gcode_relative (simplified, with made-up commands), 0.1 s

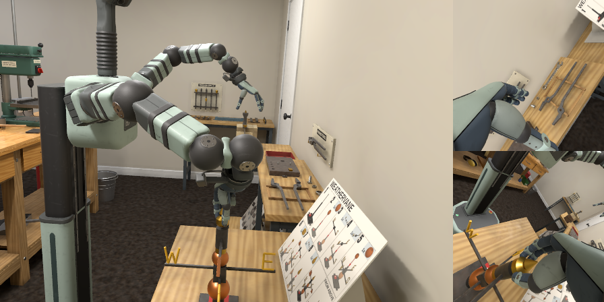R 475 -448 249, 0 0 -100, -28 96 0, 22, tips 12 20 104, 20 54 105, 5 55 105, -8 36 47. L 541 332 414, -1 0 -100, -98 17 1, 81, tips 13 10 103, 18 -89 104, 3 -89 105, -11 -90 102. Base. Camera 496 -1206 582, -3 97 -23, 100 4 5

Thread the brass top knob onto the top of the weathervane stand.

T1 G91 G1 X-0.2 Y0.4 Z-0.4 A-0.2 B0.1 C-4.5 S6.6
